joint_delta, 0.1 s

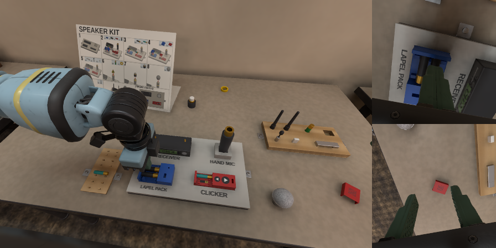R joints 129 73 -80 119 -79 104 -42, 416 -360 211, 0 0 -100, 100 1 0, 48. L joints 124 41 -102 125 87 -80 -6, 406 149 62, 0 0 -100, 100 1 0, 0. Torso joints 361. Base. Camera 208 10 479, 66 9 -75, 13 -99 0

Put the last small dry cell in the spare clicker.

R499500499500499499500500 L517573503532514490457527 T501 B500500500
